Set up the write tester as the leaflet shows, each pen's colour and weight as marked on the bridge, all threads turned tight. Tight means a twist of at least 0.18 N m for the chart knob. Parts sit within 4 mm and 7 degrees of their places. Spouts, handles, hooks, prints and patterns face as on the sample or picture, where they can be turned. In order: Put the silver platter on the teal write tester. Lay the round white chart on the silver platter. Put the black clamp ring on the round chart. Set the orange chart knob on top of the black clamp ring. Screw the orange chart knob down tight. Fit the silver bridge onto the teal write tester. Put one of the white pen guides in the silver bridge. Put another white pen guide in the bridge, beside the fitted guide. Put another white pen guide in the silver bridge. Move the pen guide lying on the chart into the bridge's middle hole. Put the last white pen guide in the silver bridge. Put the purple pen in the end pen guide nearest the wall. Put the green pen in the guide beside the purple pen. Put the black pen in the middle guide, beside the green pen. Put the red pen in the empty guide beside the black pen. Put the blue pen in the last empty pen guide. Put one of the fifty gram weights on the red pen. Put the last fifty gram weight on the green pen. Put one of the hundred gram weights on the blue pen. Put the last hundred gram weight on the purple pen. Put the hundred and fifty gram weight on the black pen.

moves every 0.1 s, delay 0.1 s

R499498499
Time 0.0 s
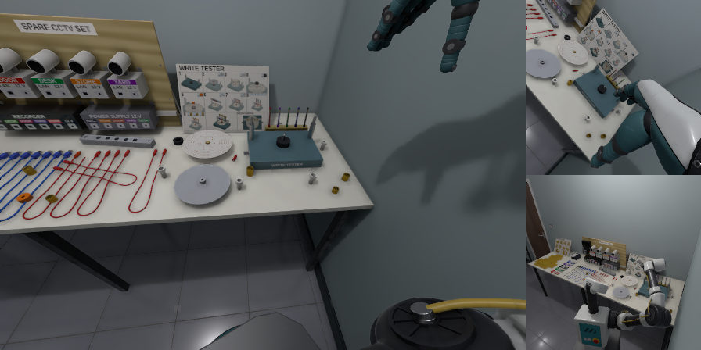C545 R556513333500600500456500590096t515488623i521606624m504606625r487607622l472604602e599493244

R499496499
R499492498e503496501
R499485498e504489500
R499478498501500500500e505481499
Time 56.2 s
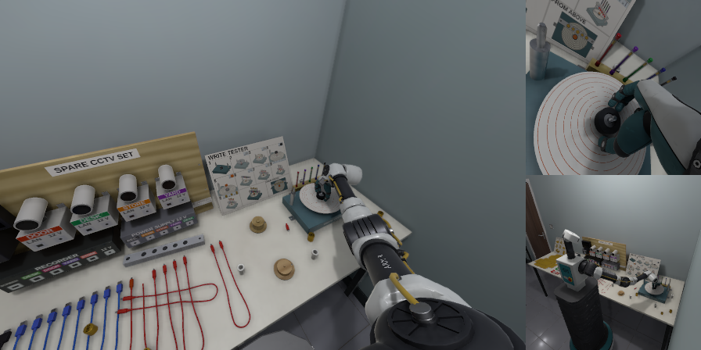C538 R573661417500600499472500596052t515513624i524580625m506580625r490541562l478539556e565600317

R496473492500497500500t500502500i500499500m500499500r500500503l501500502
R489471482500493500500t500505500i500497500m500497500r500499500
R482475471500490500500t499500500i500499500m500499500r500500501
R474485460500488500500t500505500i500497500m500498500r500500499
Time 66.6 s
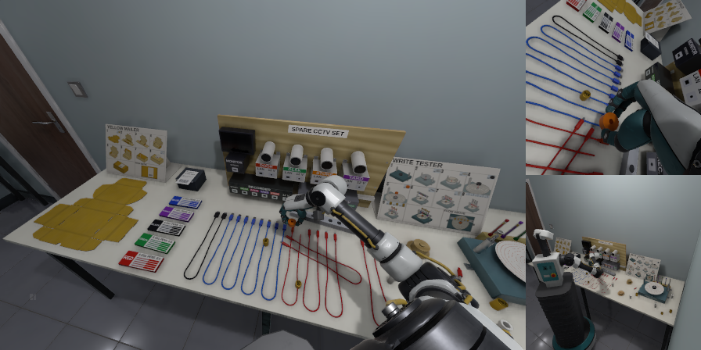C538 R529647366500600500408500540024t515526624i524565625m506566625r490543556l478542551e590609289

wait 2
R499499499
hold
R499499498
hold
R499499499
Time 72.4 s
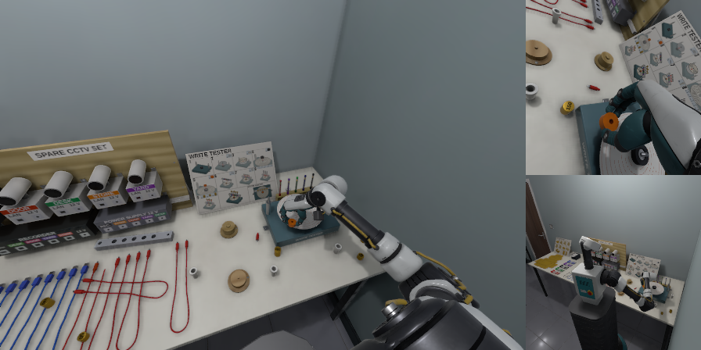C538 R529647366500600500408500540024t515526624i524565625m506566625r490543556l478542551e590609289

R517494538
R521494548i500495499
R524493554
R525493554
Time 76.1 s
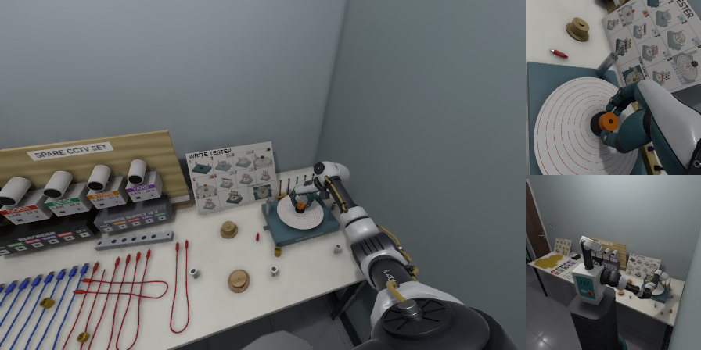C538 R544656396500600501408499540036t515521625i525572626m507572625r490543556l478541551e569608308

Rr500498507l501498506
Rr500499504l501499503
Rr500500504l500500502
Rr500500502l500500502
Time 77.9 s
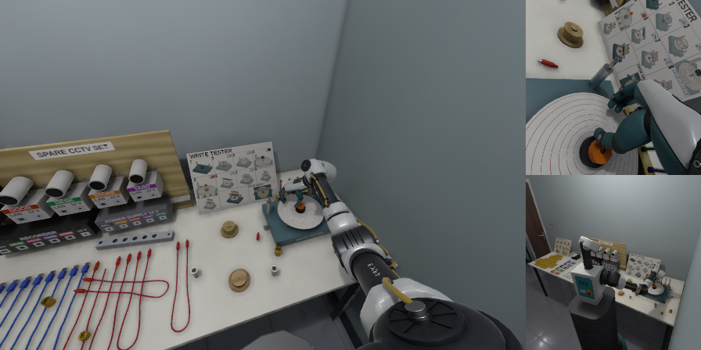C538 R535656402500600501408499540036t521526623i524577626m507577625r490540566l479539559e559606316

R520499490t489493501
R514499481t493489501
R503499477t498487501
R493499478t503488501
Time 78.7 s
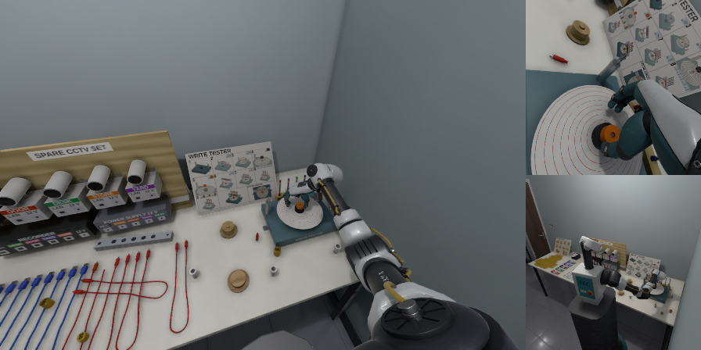C538 R536656396501600501408500540058t512504624i524577626m507577625r490540566l479539559e563610309

R492499518t504514501
R501499520t497518500
R511499516t491521500
R518498510t486519500
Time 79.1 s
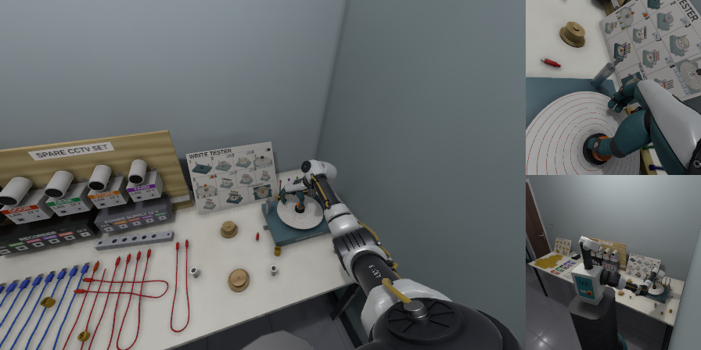C538 R535657401500600500409500541057t533506624i524577626m507577625r490540566l479539559e558607316

R520498501502499500500t479520500
R517499495t474515500
R510499490t471510499
R503499487t471503499
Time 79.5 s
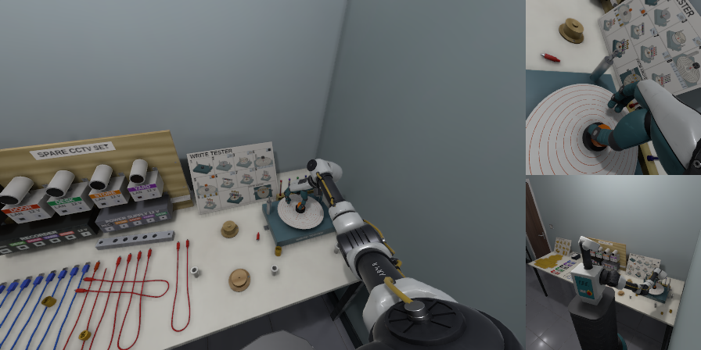C538 R540656400500600500409499541037t534526623i524577626m507577625r490540566l479539559e565608313

R493499490t472499498
R486498496t476497498
R482498505t477497498
R483498512t480500497
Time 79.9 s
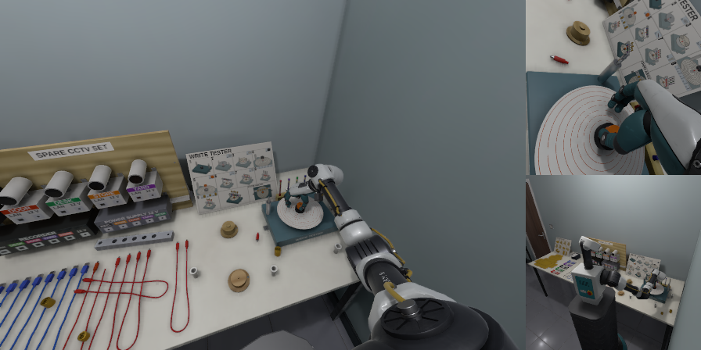C538 R537657395500600501409500541043t516519624i524577626m507577625r490540566l479539559e565611309

R490498520t481503497
R499498524
R510498523t478507497
R520499517t478500497
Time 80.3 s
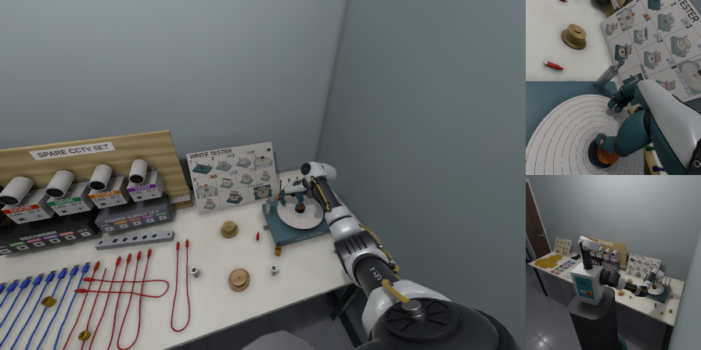C538 R534656401500600501409499541038t510524623i524577626m507577625r490540566l479539559e559607316

R521500502t499496501
R517497491t514495503
R509496481t517496503
R502497478t513497502
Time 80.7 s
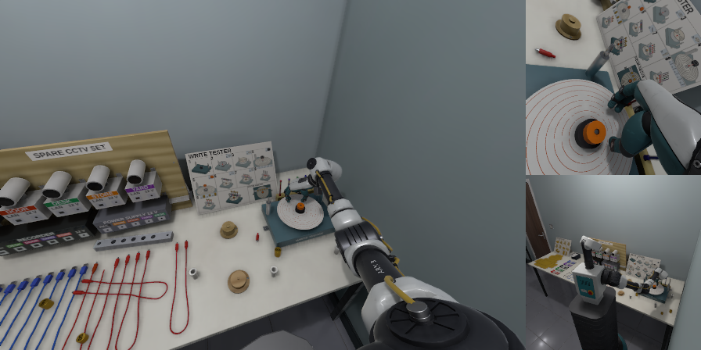C538 R540657400500600501408499540044t506518623i524577626m507577625r490540566l479539559e563607312

R492498481
R484499486t507501500
R479499495t506503500
R479499504t506506500
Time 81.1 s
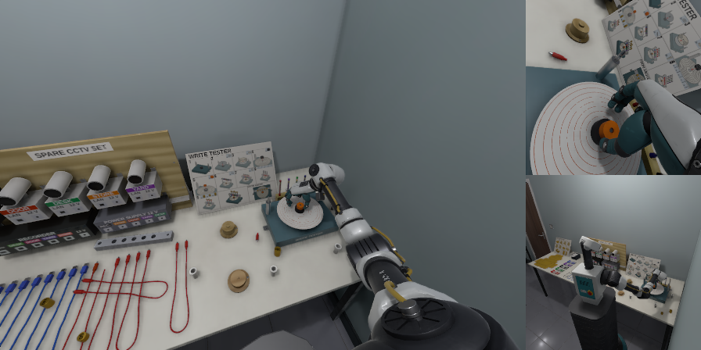C538 R538657395500600502408500540052t514511624i524577626m507577625r490540566l479539559e565611308

R484498513t503508500
R491498518t499510499
R502498520t495510499
R512498517t492507500
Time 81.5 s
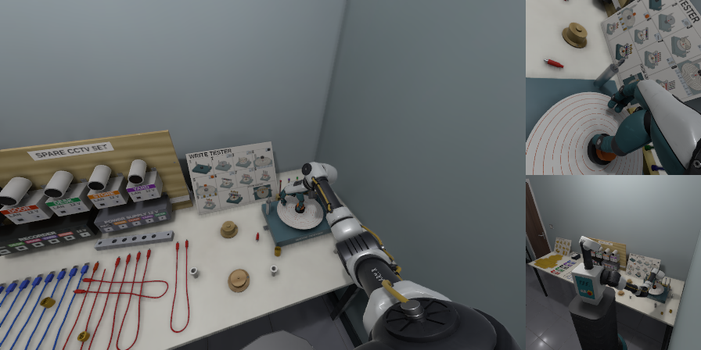C538 R533657399500600501408499540045t526517624i524577626m507577625r490540566l479539559e559608314

R520499509t490500500
R523500498t488494501
R519501487t489488501
R512501479t493483502
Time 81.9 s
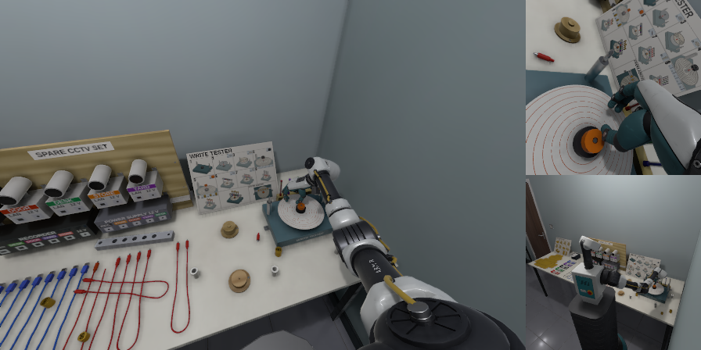C538 R539656402500600502408499540032t513531622i524577626m507577625r490540566l479539559e562606313

R500500477t499482502
R490499480t505487502
R482498489t508493501
R479498498t509499501
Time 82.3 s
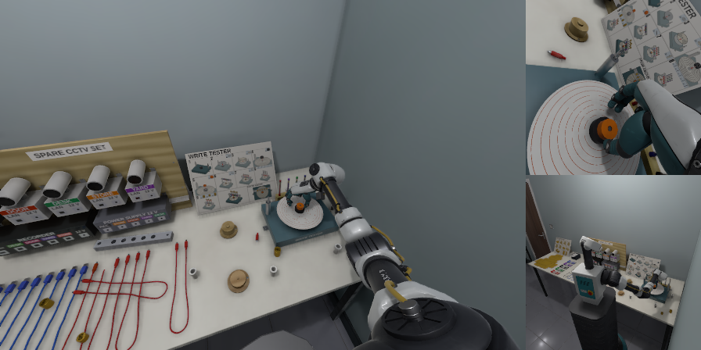C538 R538657395500600502408499540053t509510624i524577626m507577625r490540566l479539559e565610308

R482498509t507503500
R488498515t505508500
R497498519t501512500
R505498519t495516500
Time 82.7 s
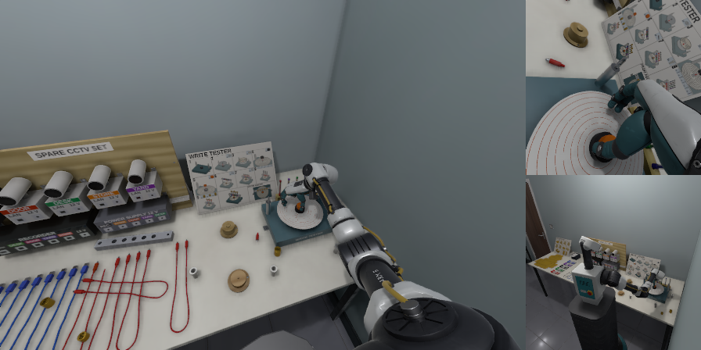C538 R534657398500600501408500540059t524503624i524577626m507577625r490540566l479539559e559609313

R514498514t493516500
R519498508t487518500
R520498500t482517500
R516498494t478512500
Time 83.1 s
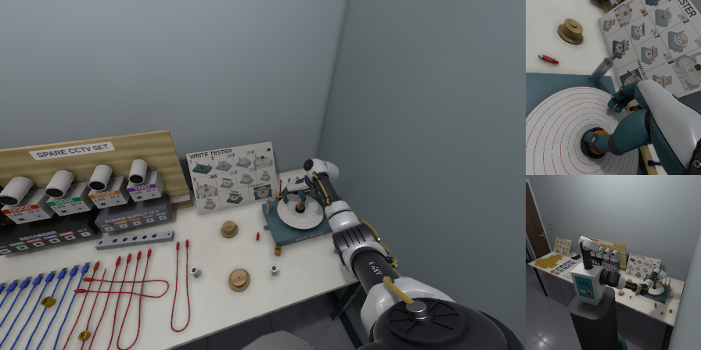C538 R538657401499600500409499541046t538516623i524577626m507577625r490540566l479539559e561607315

R508498489t475507500
R499498487t475504500
R488498490t478504499
R482498495t477506497
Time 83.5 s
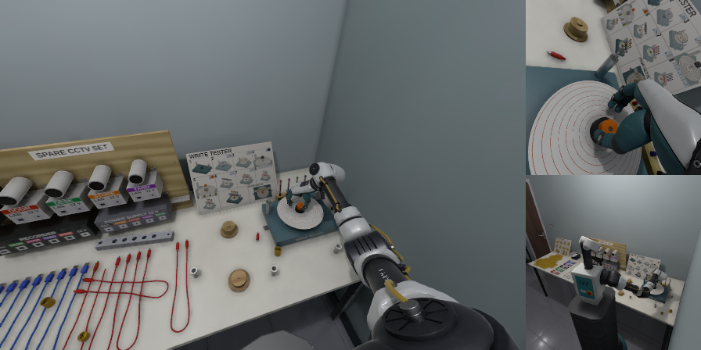C538 R540657396500600501409500541043t519519624i524577626m507577625r490540566l479539559e566610308

R484498500t481506497
R489498502
Rt489514497
Rt492516497
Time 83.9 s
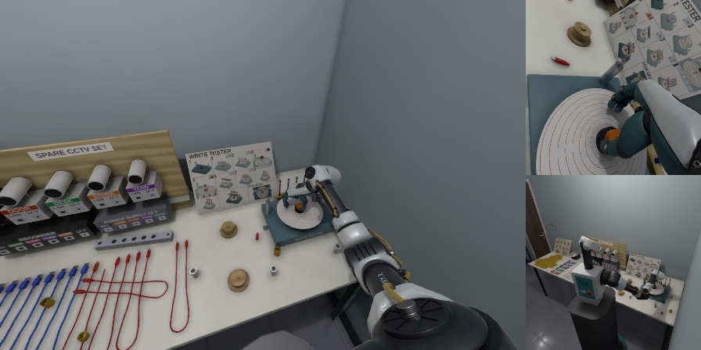C538 R536657394500600501409500541053t509510624i524577626m507577625r490540566l479539559e565611308

Rt493517497
R501497505t494518497
R510496506t494518497
R518496507t494517497
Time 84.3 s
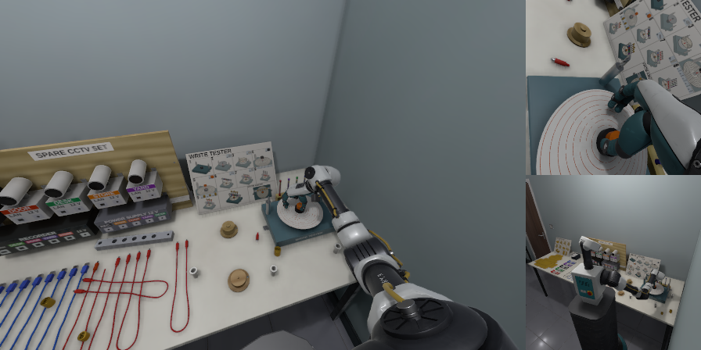C538 R536657394500600501409500541048t512514624i524577626m507577625r490540566l479539559e566611308

R522495507t493515497
R519495507t497502500i500495500m500495500
Rt501497501
Rt505493501i500495500m500495500
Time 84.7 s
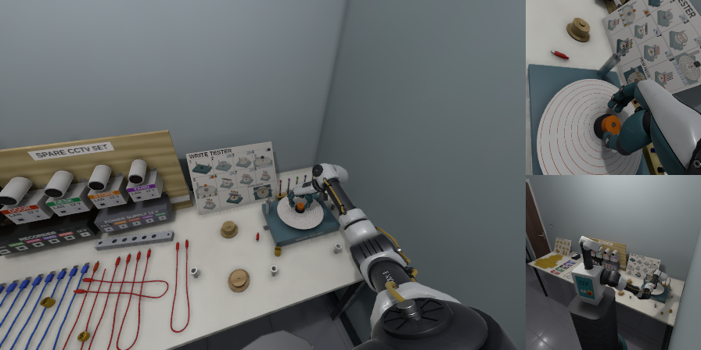C538 R544657396500600502409499540036t510524623i524575626m507575625r490540566l479539559e569608309

Rt504494501i500495500m500495500
Ri500495500m500495500
Ri500494500m500495500
Ri500494500m500495500
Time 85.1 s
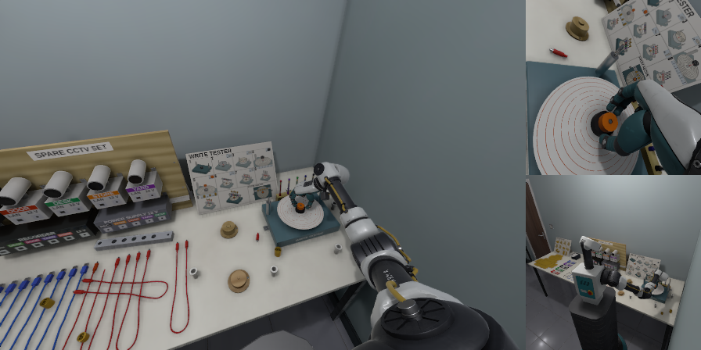C538 R544656396500600502408499540037t515517624i524569626m507569625r490540566l479539559e569608308

R501498499i500494500m500495500
Rt500502500i500499500m500499500
Rt501508499i499497499m500498499r500500499
Rt501516497i499493497m499494497r500500497l500500498
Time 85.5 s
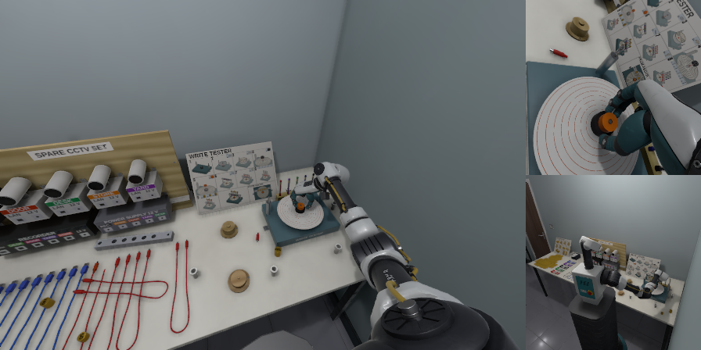C538 R544656396500600502408499540032t515519624i524565626m507566626r490540566l479539559e569608308

Rt502524494i498488496m499489495
Rt502521494i498488496m499489495r500500497l501500497
Rt502521494i498486496m500487495r500500497
Rr500500497l501500498
Rr500500497l500500498
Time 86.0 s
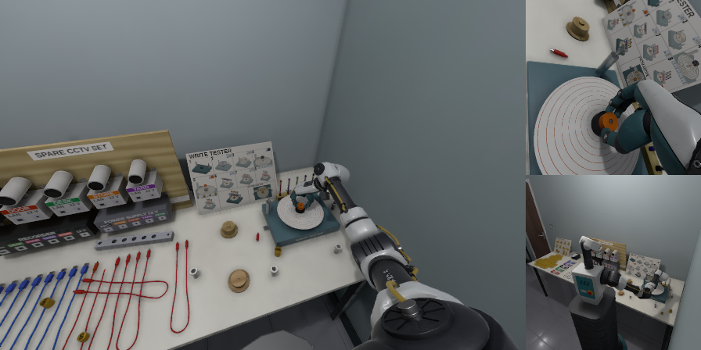C538 R544656396500600501408499540023t516527623i524564625m507565625r490540562l479539556e569608308

Rt501520494r500500497l500500498
hold
Rr500501497l500501498
R501498498500501500500
R501498498500509500500
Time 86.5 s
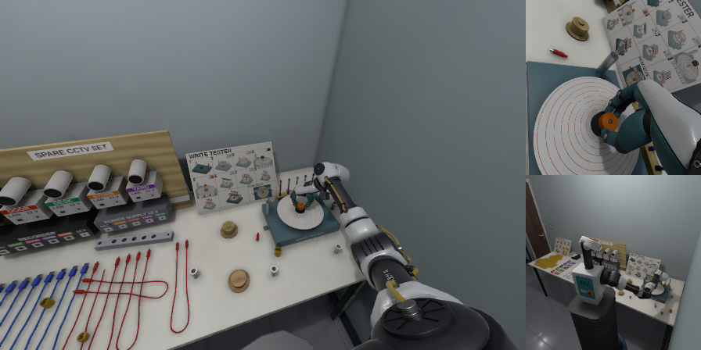C538 R544656396500600501408499540023t516526623i524563625m507565625r491540558l479540553e569608308

R501498498500520500500r499501499l500501498
R501498498500528500500
R501498498500531500500
R501498498500531500500r500502499
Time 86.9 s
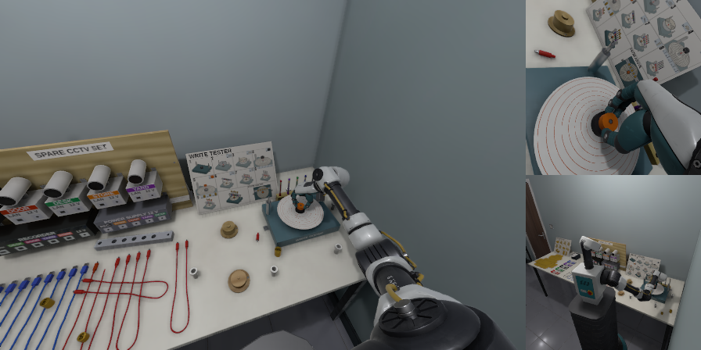C538 R544656396500600501421499562023t515527623i524563625m507565625r490541557l478541551e573612302

R500498498501531500500
R500498498501531500500
R500498498500531500500
R500498498500532500500
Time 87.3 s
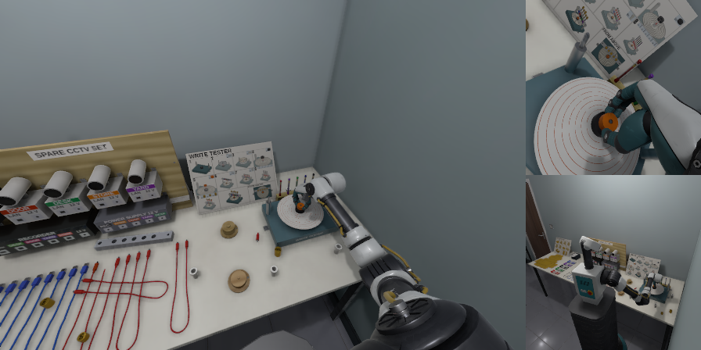C538 R544656396500600502452498588023t515527623i524563625m507565625r490543556l478541551e572617296

R500498497500532500500t503521494
R500498497500531500500
R500498497500531500500
R500498497500531500500
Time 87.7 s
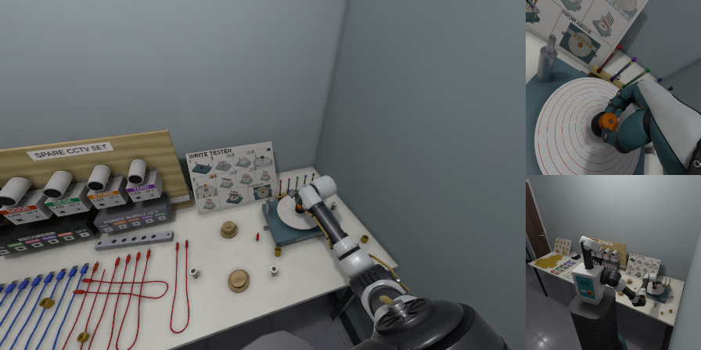C538 R544656396500600501490499600022t515527623i524563625m507565625r490543556l478541551e564622293

R499498497500531500500
R499498497500531500500
R499498498500531500500
R499498498500531500500
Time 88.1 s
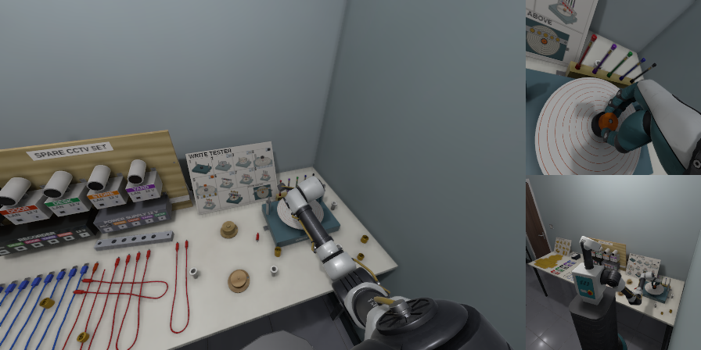C538 R544656396500600502530499595022t516527624i525564626m507565625r490543556l478541551e553625294

R499498497500532500500
R499498497500531500500
R498498498500531500500
R498498498500531501500
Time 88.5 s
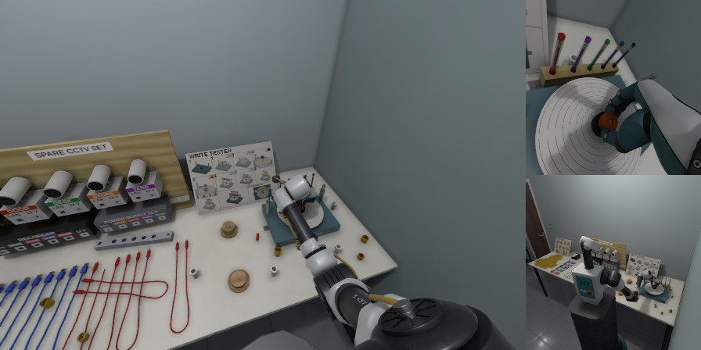C538 R544656396500600501565499576022t516527624i525564626m507565625r490543556l478541551e543624299

R498498498500532501500
R498498498500531500500
R498498498500531500500
R498498498500531500500t504520494i497486495
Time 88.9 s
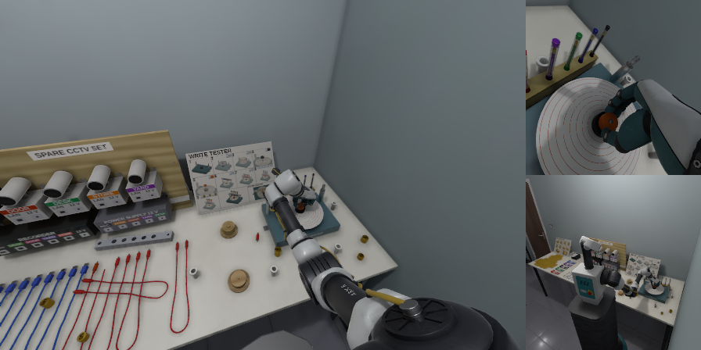C538 R544656396500600501589499545022t515527624i525563626m507565625r490543556l478541551e534619305

R498498498500531501500
R498497498500523500500
hold
hold
